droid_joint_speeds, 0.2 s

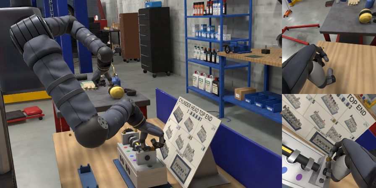R joints 23 32 -60 105 3 -72 65, 469 -116 923, -1 0 -100, 100 -3 -1, 4, tips 18 31 105, 19 58 107, 6 43 73, -10 40 65, -21 39 59. L joints 97 57 -124 123 66 -101 -159, 412 365 1093, 36 14 -92, 54 -84 8, 12, tips 17 -28 106, 17 -66 108, 6 -44 74, -10 -40 66, -21 -39 59. Torso joints 900. Base. Camera 54 -1274 1452, 30 92 -23, 95 -32 -5

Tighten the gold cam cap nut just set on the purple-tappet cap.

[-0.12, -0.18, 0.09, -0.02, -0.28, -0.33, 0.36, 1.00, 0.001, 0.002, 0.005, 0.001, 0.006, 0.008, 0.000, 0.000, -0.006, 0.000, 0.000, -0.005, 0.000, 0.000, 0.000, 0.00, 0.02, 0.00, 0.00, -0.01, 0.01, -0.01, 0.88, 0.000, 0.000, 0.000, 0.000, 0.000, 0.000, 0.000, 0.000, 0.000, 0.000, 0.000, 0.000, 0.000, 0.000, 0.000, 0.000, 0.000, 0.000, 0.00]
